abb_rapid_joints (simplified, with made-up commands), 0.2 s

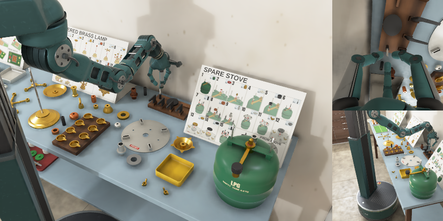R joints -43 42 63 -15 -68 -158, 524 377 103, 0 0 -100, -93 -37 0, 24, tips 0 -20 152, 18 10 153, -17 10 152. Torso joints 653. Base. Camera 113 -849 928, 27 75 -61, 94 -34 0
MoveAbsJ [-42.9,42.2,63.2,-14.5,-68.3,-157.8], v10, fine, tool0;
g_MoveTo 23.8;
Set_thumb [0.0,-20.3,152.4];
Set_index [17.6,10.2,152.5];
Set_middle [-17.2,10.0,152.5];
Set_torso [652.9];
Set_base [0.0,0.0,0.0];

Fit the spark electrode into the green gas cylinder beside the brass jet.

MoveAbsJ [-42.8,42.4,63.0,-14.5,-68.1,-157.8], v10, fine, tool0;
g_MoveTo 24.3;
Set_thumb [0.0,-20.5,152.5];
Set_index [18.1,10.0,152.6];
Set_middle [-17.5,10.2,152.6];
Set_base [0.1,0.0,0.0];
